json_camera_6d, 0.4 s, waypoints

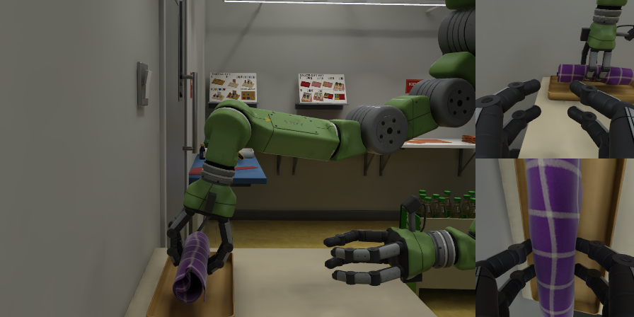R -79 184 902, -26 96 12, 97 26 5, 43, tips 18 -30 147, 18 30 147, -18 30 147, -18 -29 147. L 158 158 786, -100 8 -4, -4 -13 99, 34, tips 18 25 146, 18 -25 146, -18 -25 146, -18 25 146. Base. Camera 372, 1 -99 -12
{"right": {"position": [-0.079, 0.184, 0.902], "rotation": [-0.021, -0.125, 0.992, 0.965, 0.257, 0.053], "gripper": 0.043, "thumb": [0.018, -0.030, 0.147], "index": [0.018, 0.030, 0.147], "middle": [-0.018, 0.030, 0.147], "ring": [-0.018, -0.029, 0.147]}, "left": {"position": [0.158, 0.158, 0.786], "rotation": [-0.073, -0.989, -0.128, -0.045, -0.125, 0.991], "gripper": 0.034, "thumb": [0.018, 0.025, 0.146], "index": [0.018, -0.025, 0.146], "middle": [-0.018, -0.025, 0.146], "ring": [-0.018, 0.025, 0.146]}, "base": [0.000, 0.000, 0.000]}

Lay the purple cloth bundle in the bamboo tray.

{"right": {"position": [-0.091, 0.218, 0.907], "rotation": [-0.021, -0.124, 0.992, 0.963, 0.264, 0.054], "gripper": 0.028, "thumb": [0.018, -0.017, 0.143], "index": [0.018, 0.010, 0.141], "middle": [-0.018, 0.010, 0.141], "ring": [-0.018, -0.009, 0.141]}, "left": {"position": [0.158, 0.158, 0.786], "rotation": [-0.072, -0.989, -0.128, -0.044, -0.125, 0.991], "gripper": 0.034, "thumb": [0.018, 0.025, 0.146], "index": [0.018, -0.026, 0.146], "middle": [-0.018, -0.025, 0.147], "ring": [-0.018, 0.025, 0.146]}, "base": [0.000, 0.000, 0.000]}
